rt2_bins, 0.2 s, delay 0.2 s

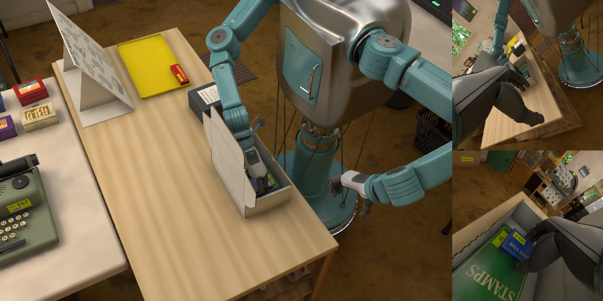R 411 210 791, 0 1 -100, 2 100 1, 56, tips 15 10 125, 21 81 125, 4 82 126. L 293 470 958, 0 0 -100, -18 98 0, 70, tips 15 -4 125, 22 -89 125, 4 -89 125. Base. Camera 854 893 1899, -29 -58 -76, -89 45 -1

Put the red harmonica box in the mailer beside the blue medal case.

0 128 128 128 128 128 128 87 128 128 128 128 128 128 128 128 128 128 128 128 128 128 128 69 128 128 128 128 128 128 128 128 128 128 128 128
